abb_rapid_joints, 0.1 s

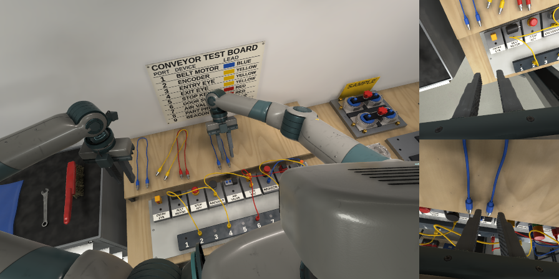R joints 61 3 -76 51 87 -107 48, 547 -10 978, -61 -1 -79, 2 -100 0, 30. L joints 117 65 -121 127 102 -85 48, 428 361 1209, -16 3 -99, -17 -99 0, 30. Torso joints 935. Base. Camera 78 122 1861, 54 -7 -84, -23 -97 -6
T_ROB_R: MoveAbsJ [61.5,3.0,-75.6,51.0,87.1,-107.3,47.6], vmax, fine, tool0;
T_ROB_R: g_MoveTo 30.4;
T_ROB_L: MoveAbsJ [117.0,65.0,-120.6,126.9,102.2,-85.0,47.6], vmax, fine, tool0;
T_ROB_L: g_MoveTo 29.6;
Set_torso [934.9];
Set_base [0.0,0.0,0.0];

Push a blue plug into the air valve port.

T_ROB_R: MoveAbsJ [60.0,1.3,-76.0,46.0,86.8,-107.2,44.9], vmax, fine, tool0;
T_ROB_L: MoveAbsJ [117.0,65.0,-120.6,126.8,102.2,-85.0,47.5], vmax, fine, tool0;
